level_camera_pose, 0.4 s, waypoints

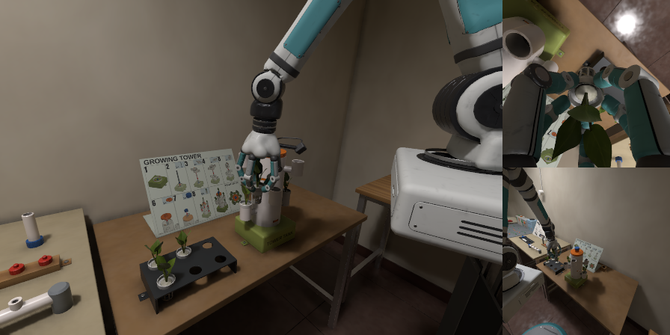R 29 228 587, -4 99 10, -91 0 -41, 38, tips 0 -27 146, 26 -9 146, 16 22 147, -16 23 146, -26 -9 146. Base. Camera 1254, 1 30 95, 100 -5 0
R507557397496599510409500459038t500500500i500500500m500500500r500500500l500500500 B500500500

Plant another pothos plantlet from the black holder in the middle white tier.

R522547413498599515401496513023t500508496i489504495m492490494r507489494l511505495
